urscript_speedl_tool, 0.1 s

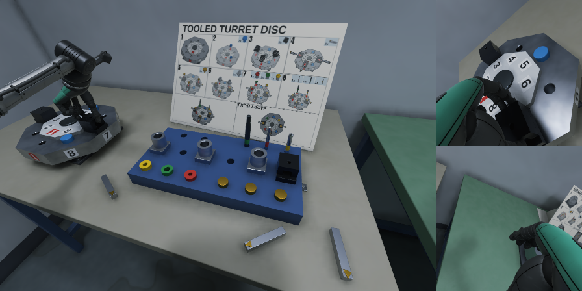R 472 75 84, -1 100 0, 67 0 74, 96, tips 15 -12 123, 21 106 124, 4 106 125, -13 107 122, -28 104 102. L -445 307 528, 1 100 0, 95 0 -31, 54, tips 15 -12 125, 24 -81 126, 6 -81 126, -10 -41 66, -22 -39 60. Base. Head 17 32. Camera 382, -3 65 76, 100 5 0

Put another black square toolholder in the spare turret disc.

speedl(in_tool([0.000, 0.000, 0.000, 0.00, 0.00, 0.00]), a=5) # right
rq_move(0) # right
set_thumb([0.000, 0.000, 0.000]) # right
set_index([0.000, 0.000, 0.000]) # right
set_middle([0.000, 0.000, 0.000]) # right
set_ring([0.000, 0.000, 0.000]) # right
set_little([0.000, 0.000, 0.000]) # right
speedl(in_tool([0.000, 0.000, 0.000, 0.00, 0.00, 0.00]), a=5) # left
rq_move(115) # left
set_thumb([0.000, 0.000, 0.000]) # left
set_index([0.000, 0.000, 0.000]) # left
set_middle([0.000, 0.000, 0.000]) # left
set_ring([0.000, 0.000, 0.000]) # left
set_little([0.000, 0.000, 0.000]) # left
set_base([0.000, 0.000, 0.00])
set_head([0.00, 0.00])
